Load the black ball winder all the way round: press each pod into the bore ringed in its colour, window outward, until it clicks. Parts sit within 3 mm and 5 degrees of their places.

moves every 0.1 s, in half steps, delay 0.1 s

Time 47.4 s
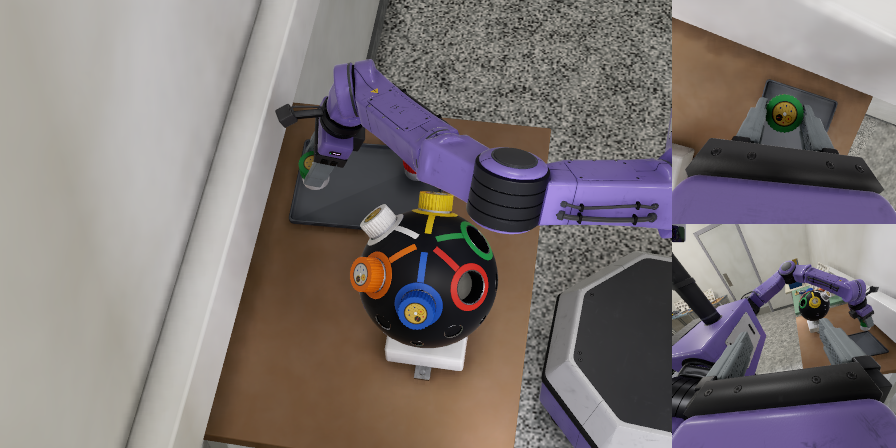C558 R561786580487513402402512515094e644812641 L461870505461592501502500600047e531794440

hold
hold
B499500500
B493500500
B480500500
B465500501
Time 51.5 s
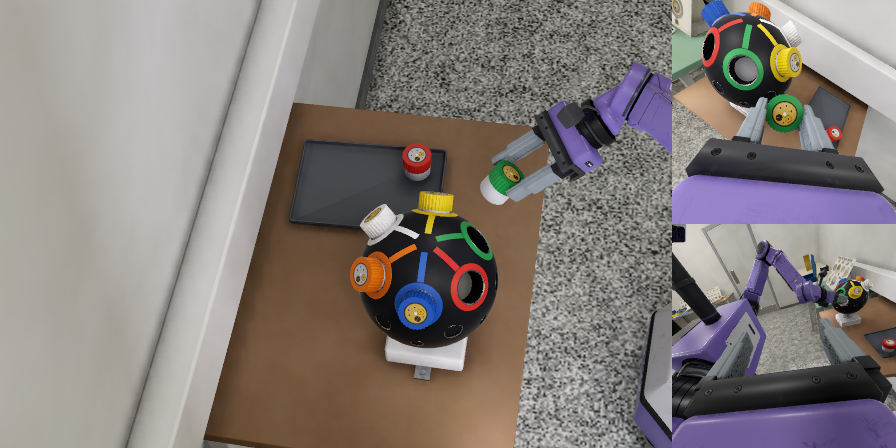C558 R611786567487513402402512515094e695812628 L535833468415546474467493594047e605763414

L502472409497478538500e519488488
L483494423497484530500e501500494
L469512445498488518500e488510499
L471518467499494510500
L480514484
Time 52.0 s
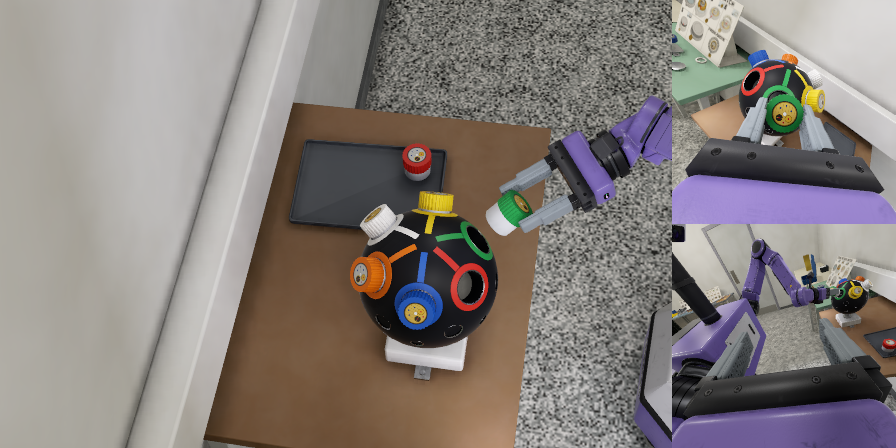C558 R611786566487513402402512515094e695812628 L533830453411527463458487590047e606763412

hold
hold
hold
hold
hold
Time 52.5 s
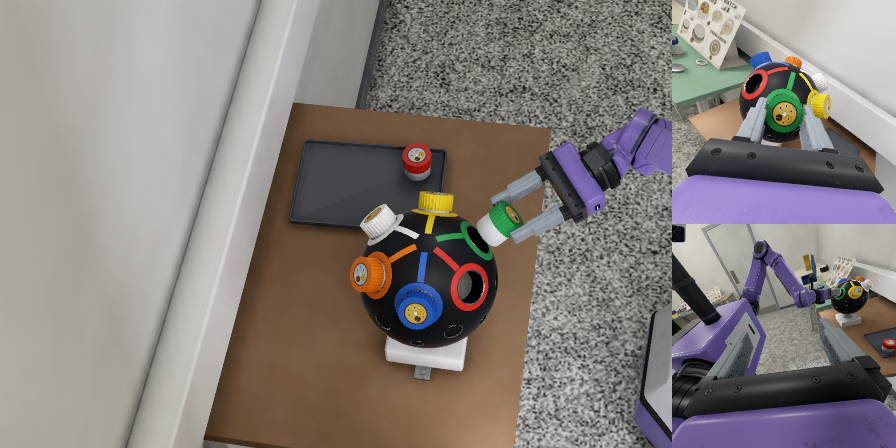C558 R611786567487513402402512515094e695812628 L532831452411526462458486590047e605764412

L492504499498498500500
L484508495
L475516492
L469522489
L467526487
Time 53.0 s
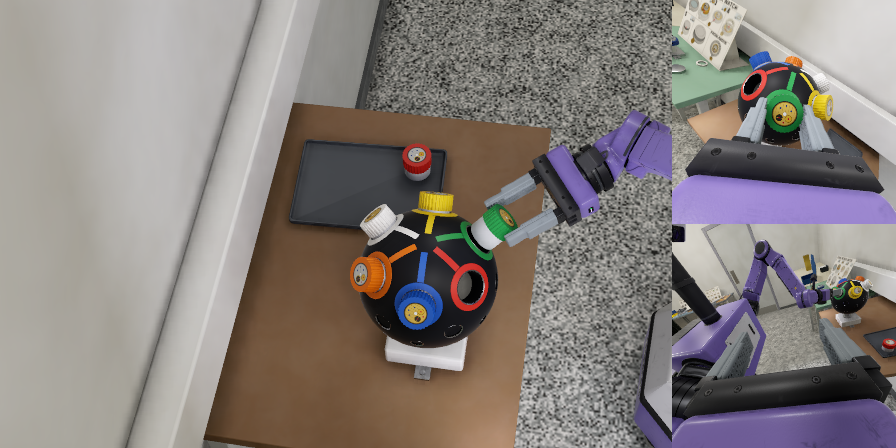C558 R611786567487513402402512515094e695812628 L529833451411526461457487589047e603765413

L465526487
L467522487
L471518487
L475512488
L475512488
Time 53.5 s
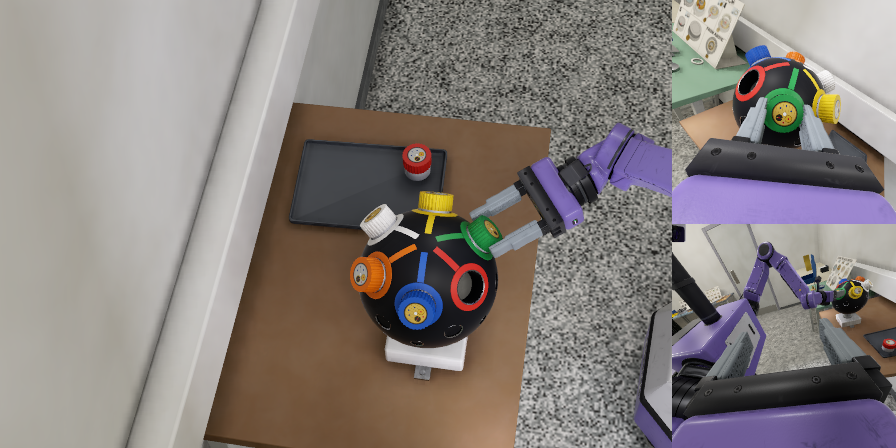C558 R613786567487513402402512515094e695812628 L525836449411526462458487590047e601768413

L481508492e494508499
L489504495e498502498
L498498498e502498500
L506494501e506494501
L506492501
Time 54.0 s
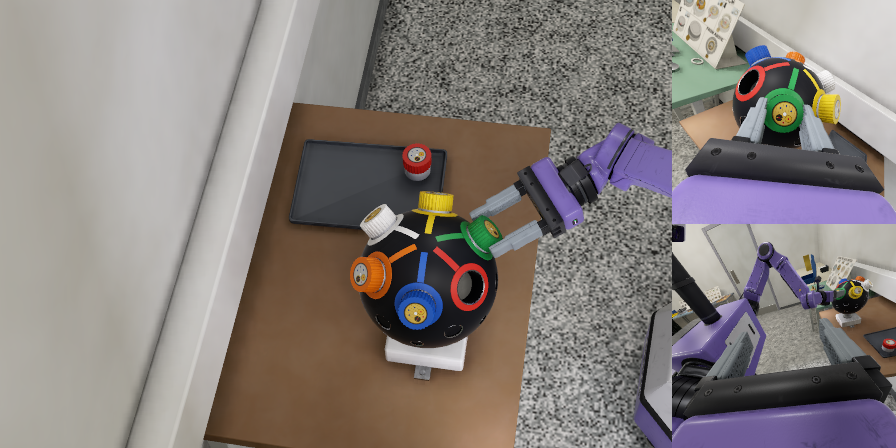C558 R611786567487513402402512515094e695812628 L525836449411526462458487590047e601767413

hold
L506492501
hold
hold
L506492501498498500515
hold
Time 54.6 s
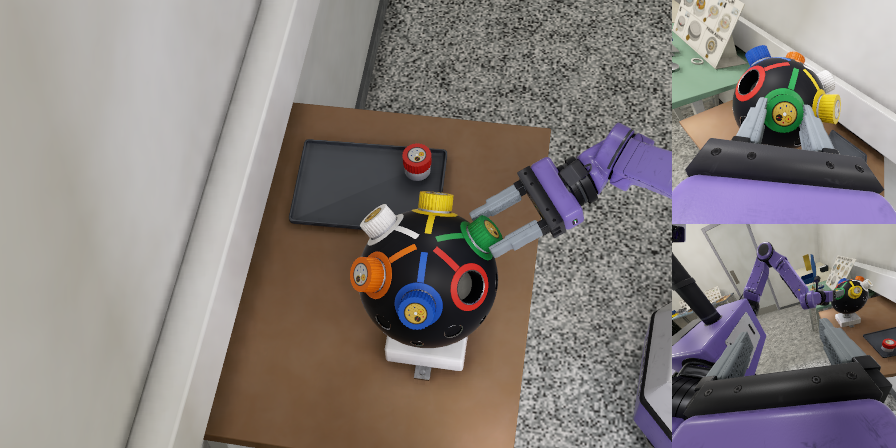C558 R611786566487513402402512515094e695812628 L525836449411525462458487590061e601767413

hold
hold
L510494503
L529478511
L545466530502502496500
